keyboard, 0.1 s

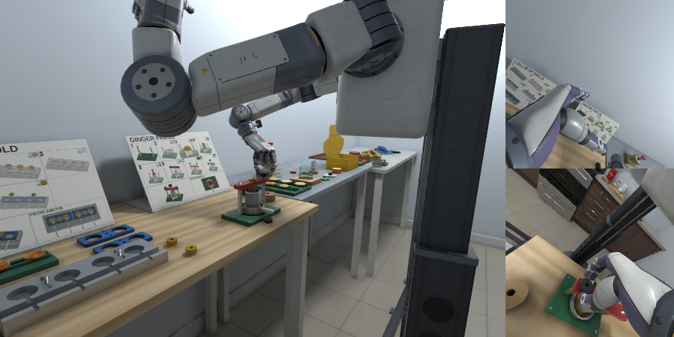R 44 220 1064, 0 100 -1, 81 -1 -59, 33, tips 16 23 125, 24 70 125, 6 71 125, -10 41 62, -22 40 56. L -218 -237 816, 17 34 92, 98 -9 -15, 96, tips 15 12 123, 21 -106 124, 4 -106 125, -13 -107 122, -28 -104 102. Base. Camera 368, 0 19 98, 100 -1 0

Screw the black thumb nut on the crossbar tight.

R> q11
